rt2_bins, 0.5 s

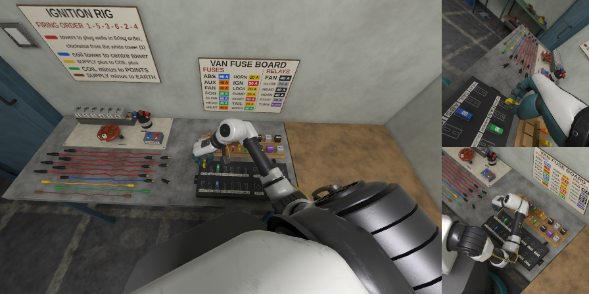R 414 -122 88, 0 1 -100, 47 88 1, 4, tips 15 37 124, 24 55 125, 6 55 125, -10 42 56, -22 42 51. Base. Head -25 55. Camera 56 -34 720, 52 -24 -82, -42 -91 0

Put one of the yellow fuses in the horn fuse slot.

0 127 129 121 129 127 126 255 128 128 128 128 128 128 128 128 128 128 128 128 128 128 128 128 128 128 128 128
